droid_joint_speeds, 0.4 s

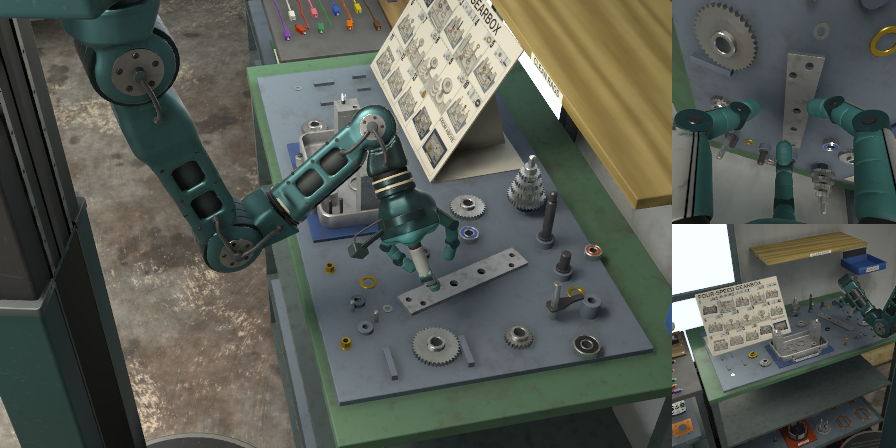R joints -27 10 114 -49 -112 -86, 464 90 956, 36 4 -93, -11 99 0, 53, tips 0 -35 153, 30 17 152, -30 17 152. Torso joints 749. Base. Camera 386 -923 1941, -5 75 -66, 100 6 -1

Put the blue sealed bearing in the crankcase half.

[-0.21, 0.61, -1.04, 0.12, 0.07, -0.13, 0.64, 0.000, 0.000, 0.000, 0.000, 0.000, 0.000, 0.000, 0.000, 0.000, 0.000, 0.000, 0.000, 0.000]
